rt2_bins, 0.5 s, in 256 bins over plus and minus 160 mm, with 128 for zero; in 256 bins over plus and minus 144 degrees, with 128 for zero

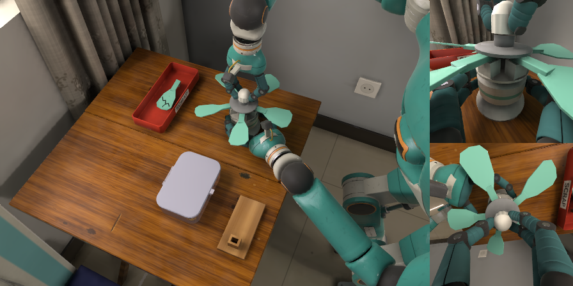R 473 -171 764, 1 1 -100, 90 -44 0, 20, tips 0 -19 145, 12 19 146, -12 19 146. L 474 -170 678, 54 -83 -13, -84 -55 0, 68, tips 0 43 145, 12 -42 147, -12 -42 146. Base. Camera 460 447 1451, 9 -56 -82, -99 -9 -4

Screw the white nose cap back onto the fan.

0 130 129 127 128 129 73 244 128 129 128 128 128 127 128 128 127 128 128 128 128 128 128 147 128 128 128 128 128 128 128 128 128 128 128 128
